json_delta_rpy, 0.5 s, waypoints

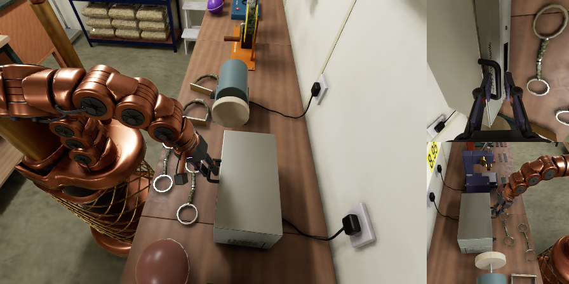R 568 -20 156, 41 10 -91, -88 -22 -42, 21. Camera 690 -316 714, -21 57 -80, 94 35 0

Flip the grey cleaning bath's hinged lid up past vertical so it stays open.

{"arm": {"position": {"x": 0.0, "y": 0.1, "z": -0.2}, "rotation": {"roll": 0.3, "pitch": -0.1, "yaw": 0.0}, "grip": 0.00}}
